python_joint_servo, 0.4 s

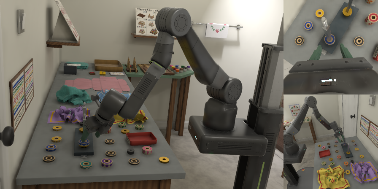R joints -29 57 89 -56 40 -58, 637 142 78, 38 -40 -84, -73 -69 -1, 62. Torso joints 482. Base. Camera 531 1231 592, -8 -96 -28, -100 6 8
arm.servo_j([-0.503, 0.991, 1.546, -0.978, 0.692, -1.020])
arm.gripper.move(0.062)
torso.move(0.482)
base.move(0.000, 0.000, 0.000)

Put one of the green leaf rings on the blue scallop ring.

arm.servo_j([-0.450, 0.900, 1.698, -0.981, 0.704, -0.904])
